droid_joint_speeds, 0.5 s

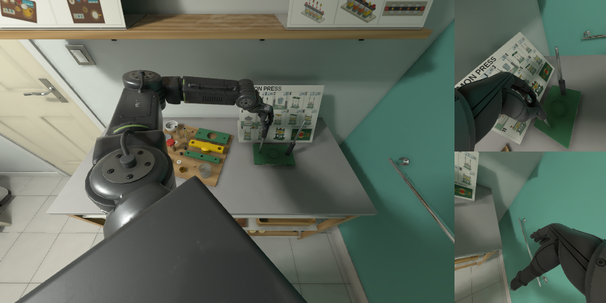R joints 133 57 -118 114 -97 68 -122, 520 -229 406, 0 0 -100, 100 0 0, 81, tips 13 -10 103, 18 89 104, 3 90 105, -11 90 102, -24 88 86. L joints 78 72 -89 106 64 -44 58, 555 305 222, 5 -30 -95, -99 -15 -1, 16, tips 12 -24 104, 19 -52 105, 5 -54 105, -9 -36 47, -19 -36 43. Torso joints 817. Base. Head 48 52. Camera 104 57 660, 41 46 -79, 74 -67 0

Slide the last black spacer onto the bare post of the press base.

[0.00, 0.00, 0.00, 0.00, 0.00, 0.00, 0.00, 0.00, 0.000, 0.000, 0.000, 0.000, 0.000, 0.000, 0.000, 0.000, 0.000, 0.000, 0.000, 0.000, 0.000, 0.000, 0.000, -0.27, -0.14, -0.15, -0.23, -0.31, 0.39, 0.19, 0.98, 0.000, 0.003, 0.000, 0.000, 0.000, 0.000, 0.000, -0.002, 0.000, 0.000, 0.000, 0.000, 0.000, 0.000, 0.000, 0.000, 0.000, 0.000, 0.000, 0.00, 0.00]
